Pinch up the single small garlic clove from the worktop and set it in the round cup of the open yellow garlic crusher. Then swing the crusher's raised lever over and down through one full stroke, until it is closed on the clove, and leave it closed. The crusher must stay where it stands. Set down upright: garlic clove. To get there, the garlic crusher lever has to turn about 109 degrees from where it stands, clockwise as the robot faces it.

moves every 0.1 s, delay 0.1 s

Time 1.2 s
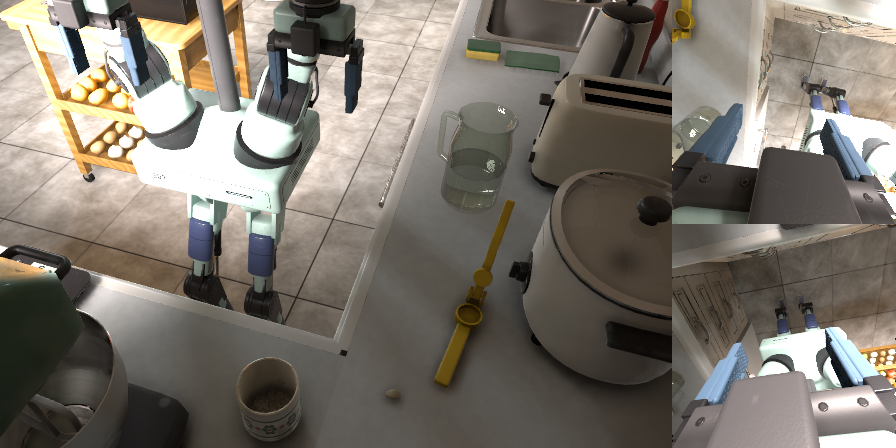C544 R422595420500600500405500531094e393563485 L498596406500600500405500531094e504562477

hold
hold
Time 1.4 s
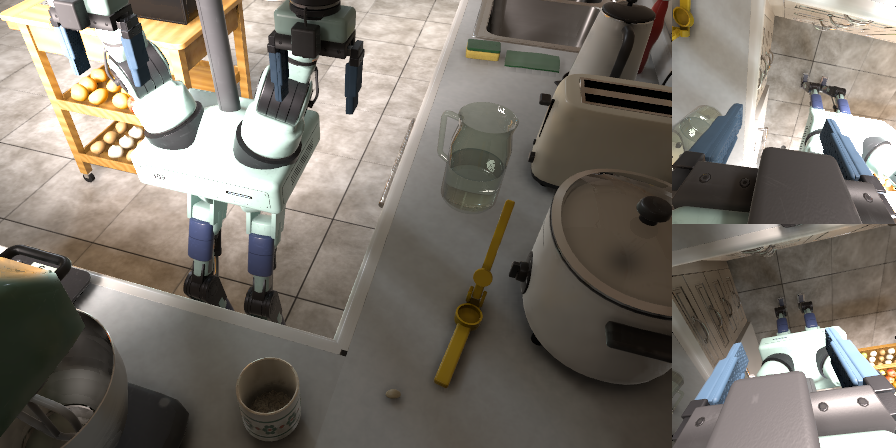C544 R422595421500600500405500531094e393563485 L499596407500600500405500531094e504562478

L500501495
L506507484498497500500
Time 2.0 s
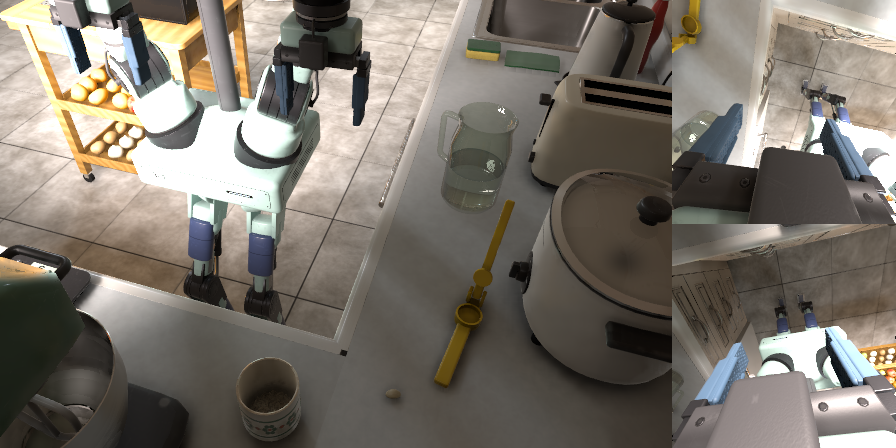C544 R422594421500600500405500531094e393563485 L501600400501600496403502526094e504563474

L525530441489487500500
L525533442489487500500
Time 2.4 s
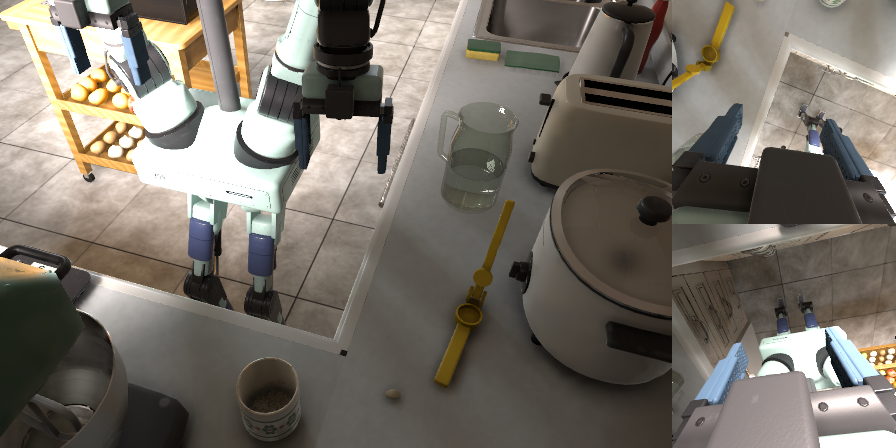C544 R422594421500600500405500531094e393563485 L509609381502599485401504511094e503565464

L521545451489489501500
L519549455490490501500
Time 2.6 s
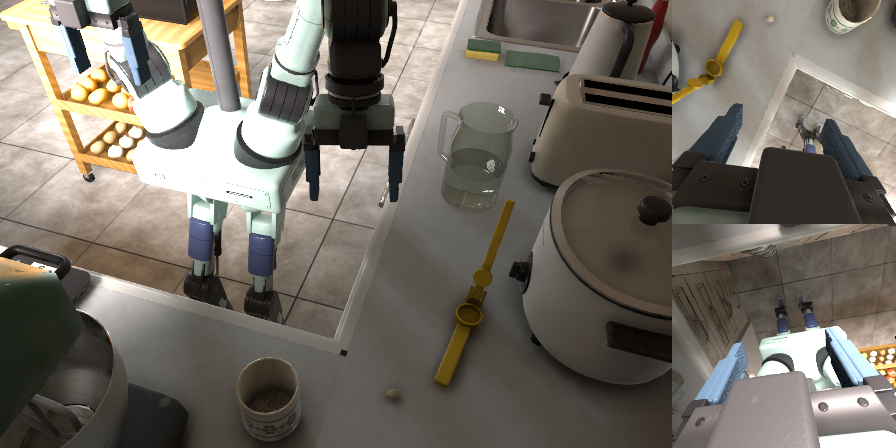C544 R422594421500600500405500531094e393563485 L512615373503598479400504504094e503567459

L518552458491491501500
L517554461492491501500
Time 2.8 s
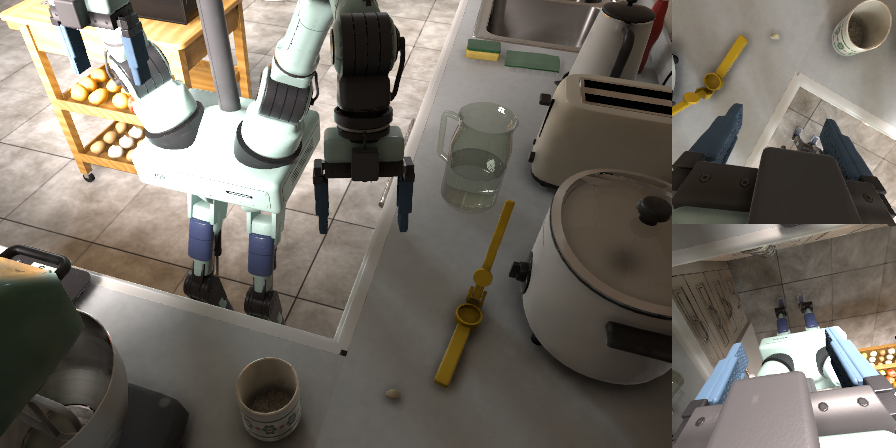C544 R422594421500600500405500531094e393563485 L515622365504597474400504498094e503568455

L516555463492492501500
L515553465492492502500
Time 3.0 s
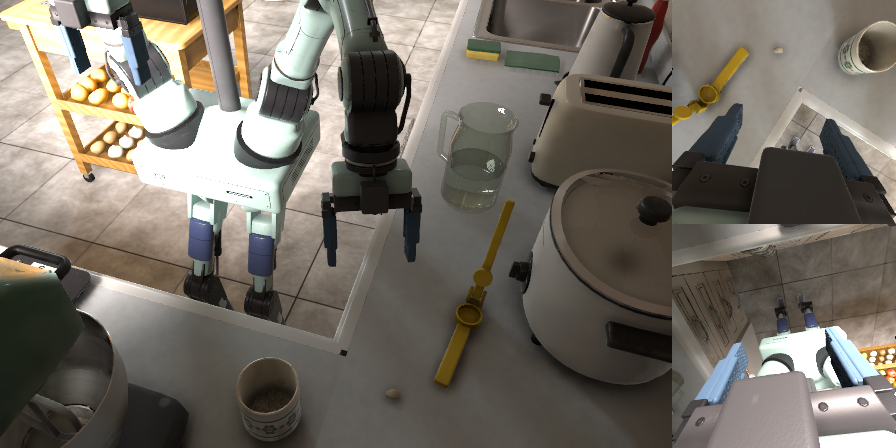C544 R422594421500600500405500531094e393563485 L518631359505595471400503493094e504571450

L513548469493493502500
L509533478495495501500
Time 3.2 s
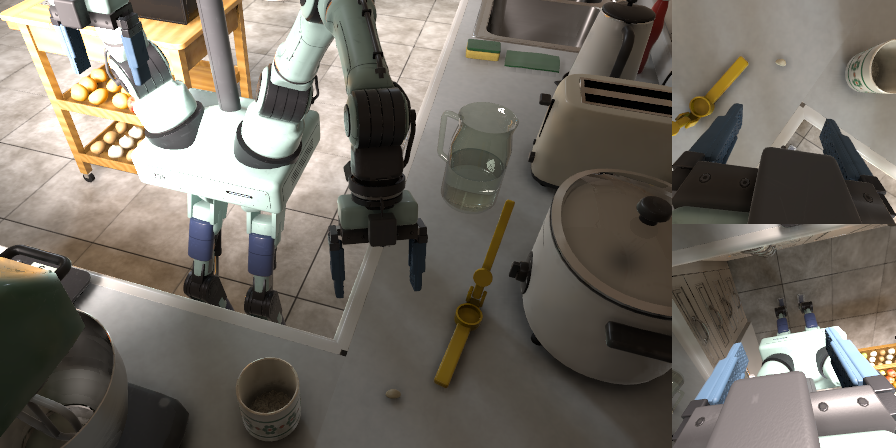C544 R422594421500600500405500531094e393563485 L520639353505594467401502489094e504574446

L505518488
hold
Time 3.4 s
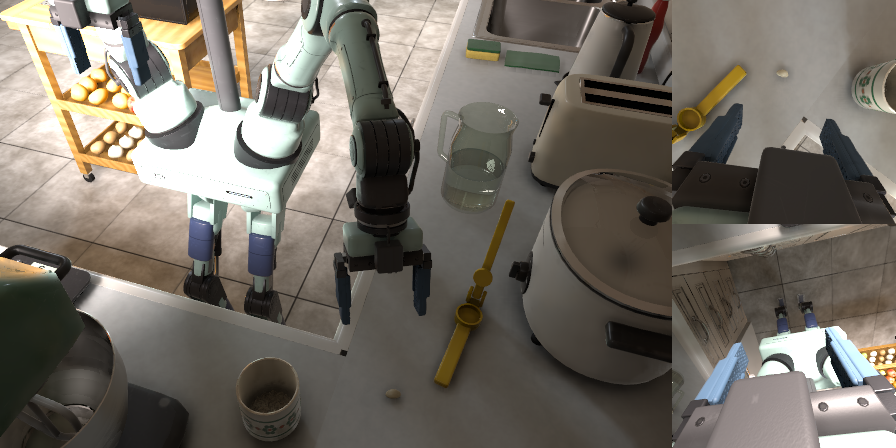C544 R422594421500600500405500531094e393563485 L522646349505593464401500485094e505576442

hold
hold
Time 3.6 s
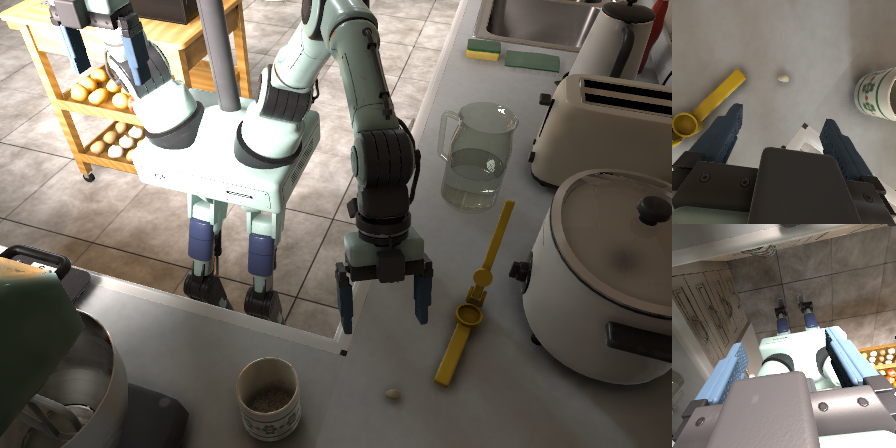C544 R422594421500600500405500531094e393563485 L522648348506593464401500484094e505577441

hold
L504508485500494500473
L507518470500488500460
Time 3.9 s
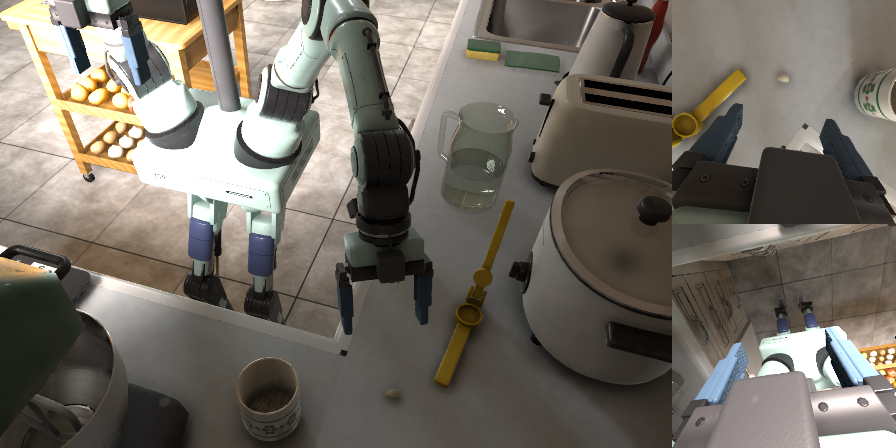C544 R422594421500600500405500531094e393563485 L522648348506593463401500484094e505577441

L510530457500483500460
L510538454500482500460
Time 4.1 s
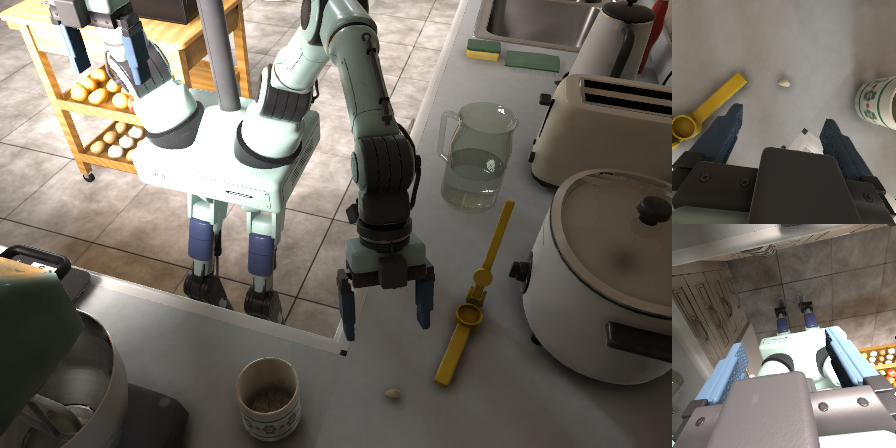C544 R422594421500600500405500531094e393563485 L523649344508593464402500480094e504580437

L509540463500486500500
L506537474
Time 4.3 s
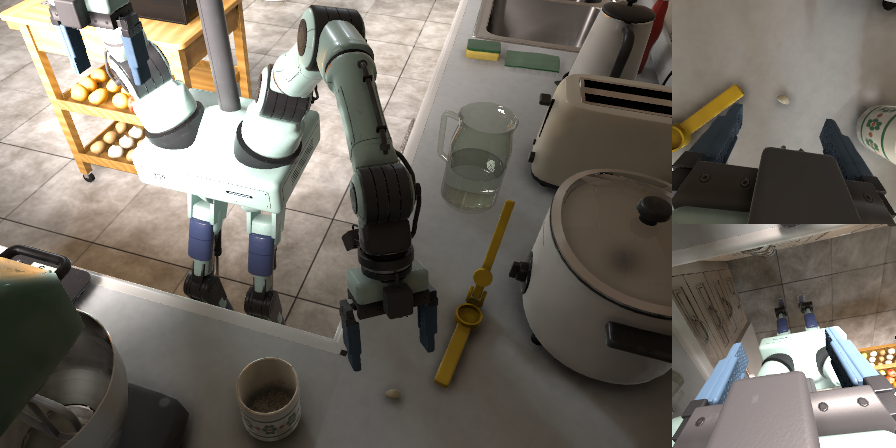C544 R422594421500600500405500531094e393563485 L525655337511593465405500470094e503586430

L504526486499496500460
L502514493499499500486
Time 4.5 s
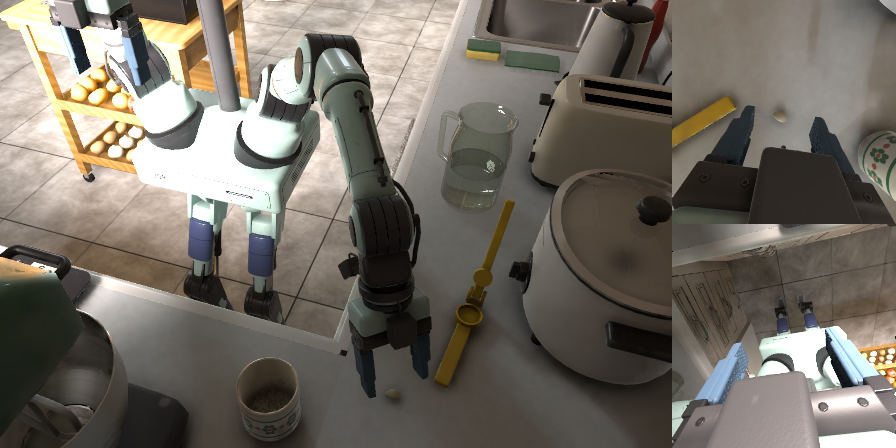C544 R422594421500600500405500531094e393563485 L526661332513593466407500464054e502593424

hold
L500502499
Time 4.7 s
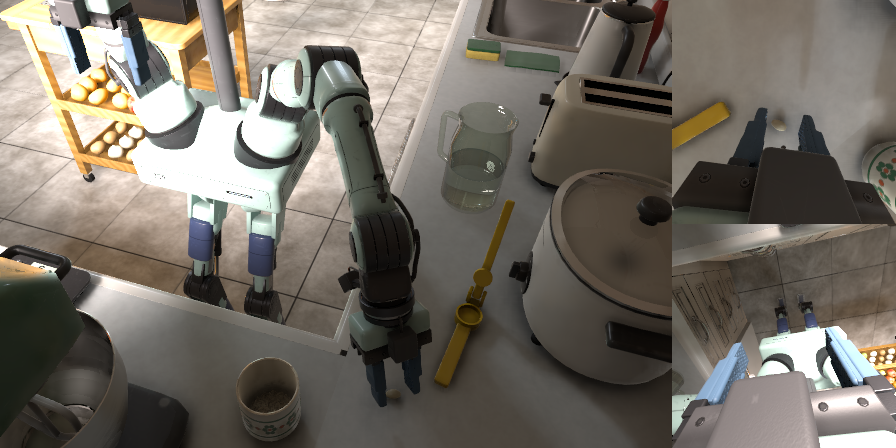C544 R422594421500600500405500531094e393563485 L527665330513593466407500463040e502595422

hold
hold
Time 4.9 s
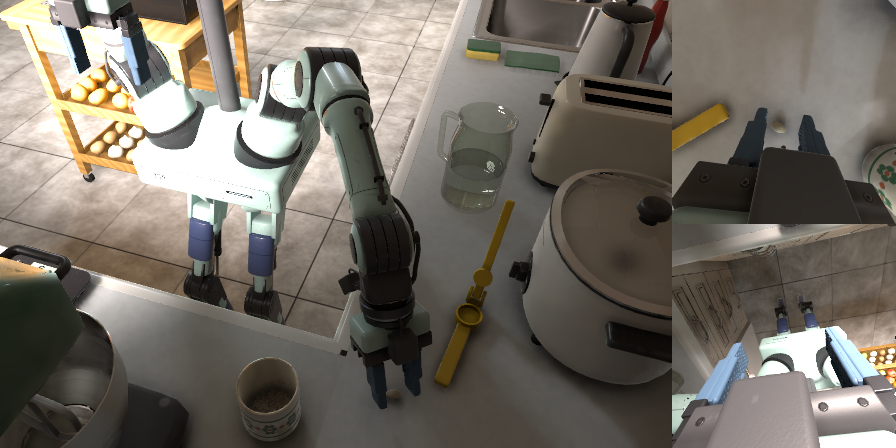C544 R422594421500600500405500531094e393563485 L527665330513593465407500463040e502596422

hold
hold
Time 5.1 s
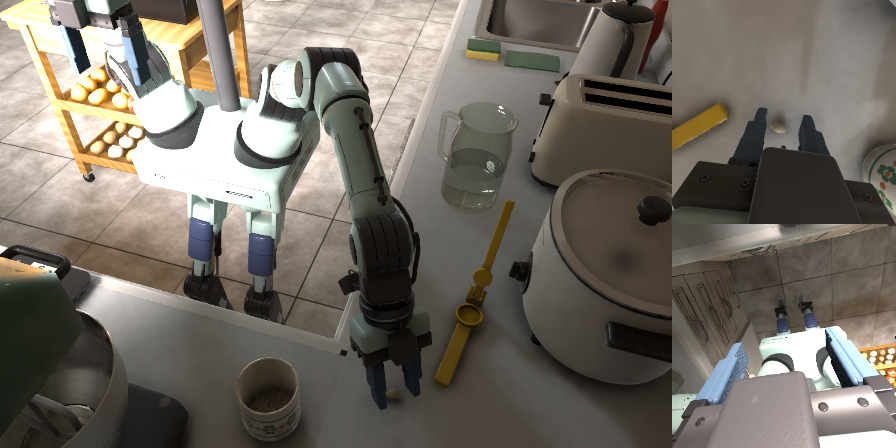C544 R422594421500600500405500531094e393563485 L527665330513593465407500463040e502596422

L501505502500502500500
L501511503500504500500
L502514503
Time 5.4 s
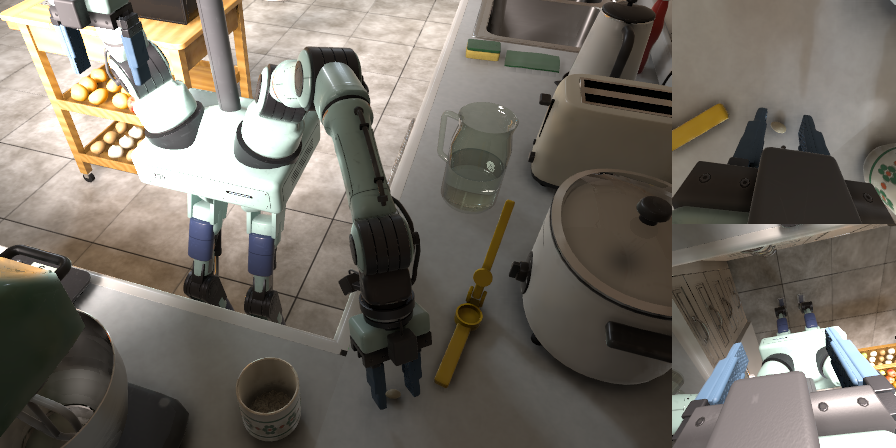C544 R422594421500600500405500531094e393563485 L527666330513593465407500464040e502596422

L501513502500503500500
L500509501
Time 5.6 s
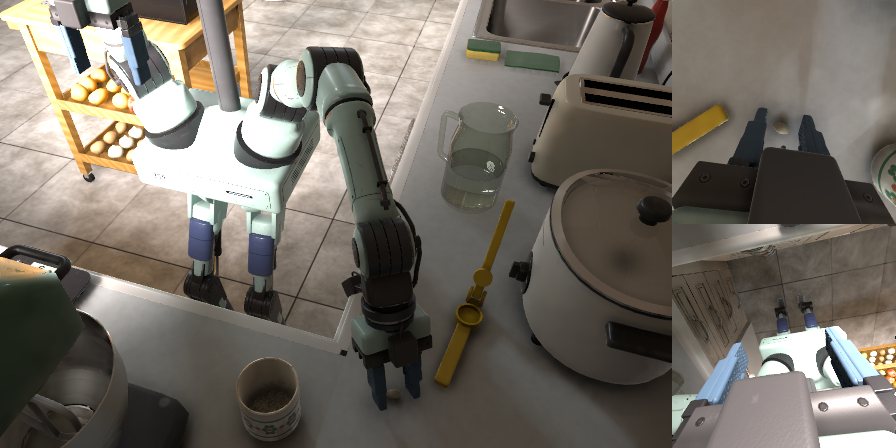C544 R422594421500600500405500531094e393563485 L527668331512593465406500466040e503596422

hold
hold
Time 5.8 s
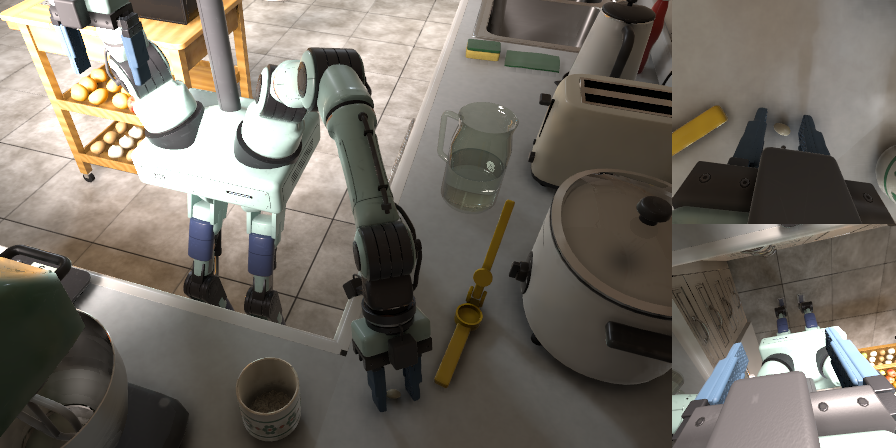C544 R422594421500600500405500531094e393563485 L527670331512593465406500467040e503596422

hold
L500500500500500500460
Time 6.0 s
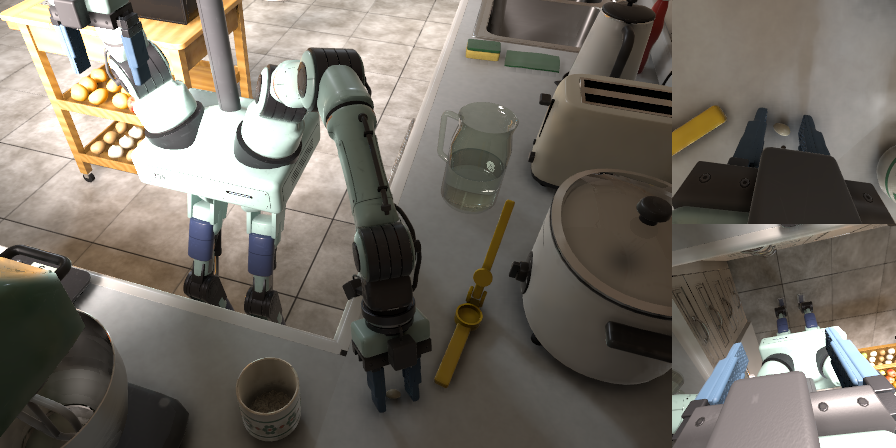C544 R422594421500600500405500531094e393563485 L527670331512593465406500467040e503596422

hold
hold
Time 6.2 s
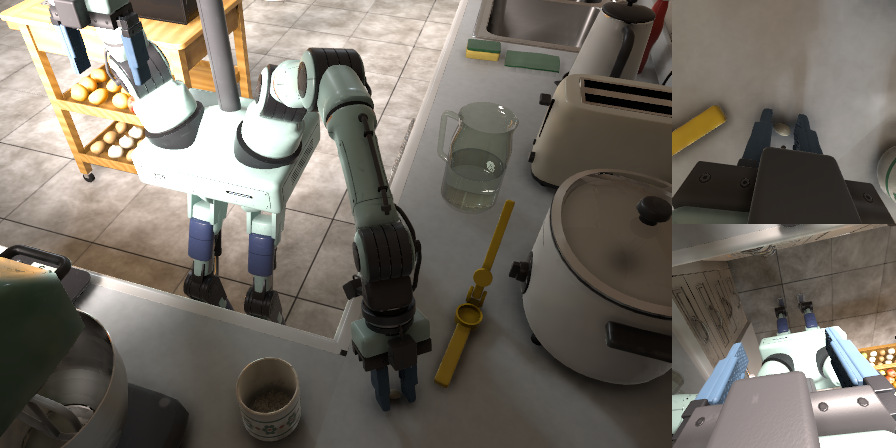C544 R422594421500600500405500531094e393563485 L527670331512593465406500467021e503596422

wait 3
L502486502500499500500
L505472505500497500500
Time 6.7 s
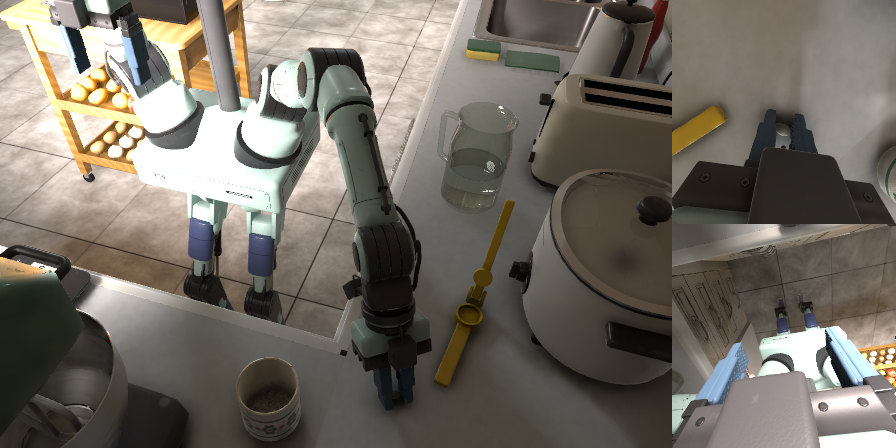C544 R422594421500600500405500531094e393563485 L527670331512593465406500467020e503596422

L514464514501491500500
L523466524502485501500
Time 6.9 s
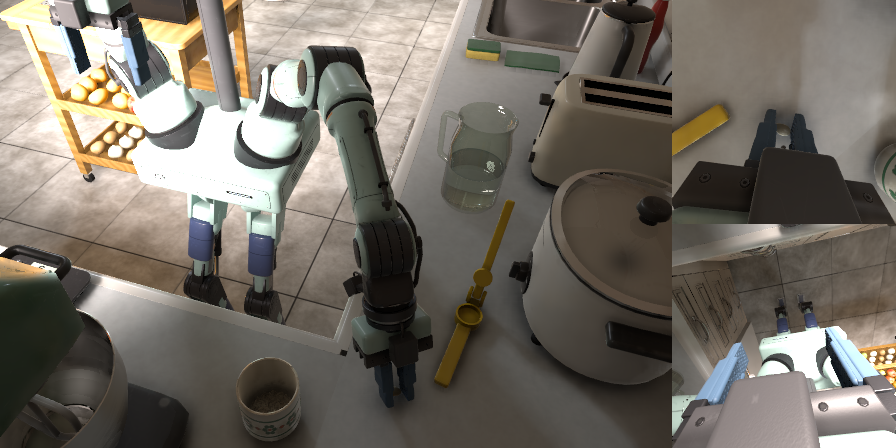C544 R422594421500600500405500531094e393563485 L528667331512593465406500466020e503595423

L532477532502480501500
L536486535502477501500
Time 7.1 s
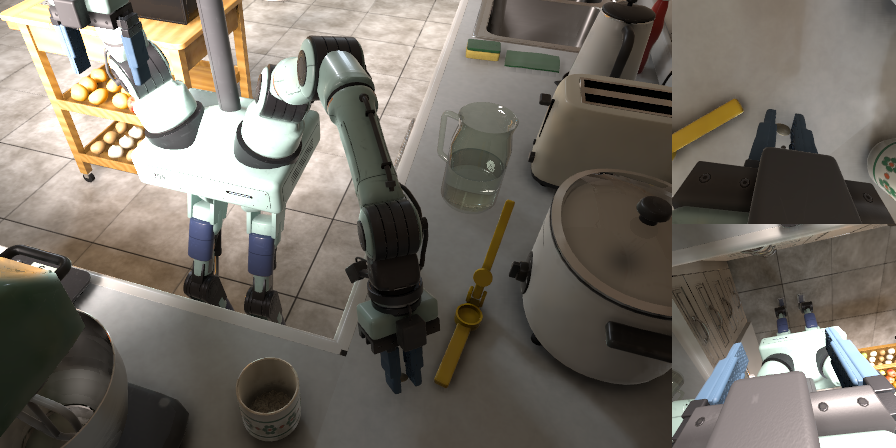C544 R422594421500600500405500531094e393563485 L530661334514593466408500460020e503592425

L538492537501476500500
L537494537501476500500
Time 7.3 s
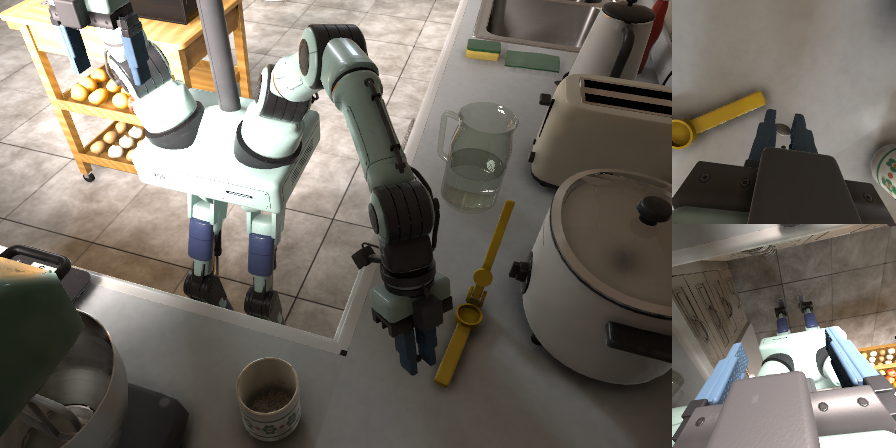C544 R422594421500600500405500531094e393563485 L536658340518594469414500449020e504589428

L537495537500477500500
L537496537500477499500
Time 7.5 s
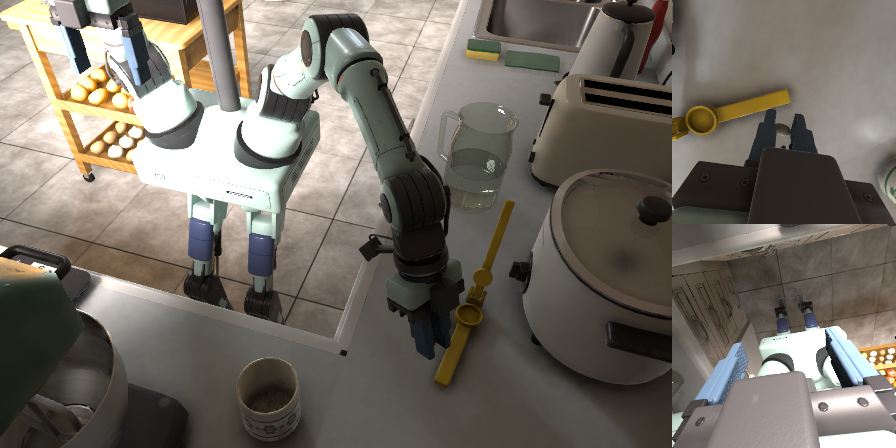C544 R422594421500600500405500531094e393563485 L542657346522594472421500438020e505586431

L537497537500476499500
L536499537499477499500
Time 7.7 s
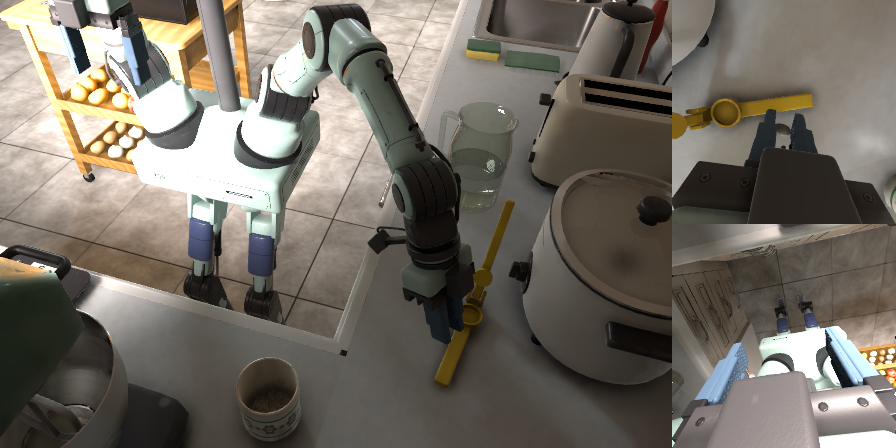C544 R422594421500600500405500531094e393563485 L548656351525594475430500429020e506584433

L532506532499480499500
L526513526499484499500
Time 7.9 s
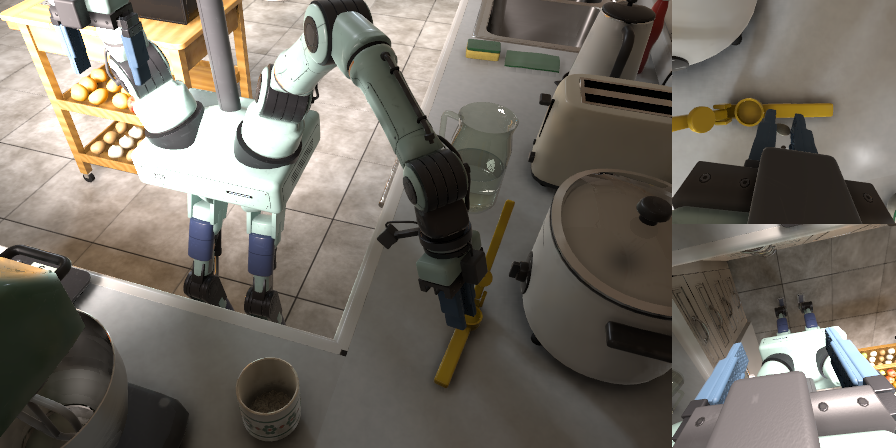C544 R422594421500600500405500531094e393563485 L554656357529593478440500420020e506582435

L516514516500489499500
L508509509500494499500
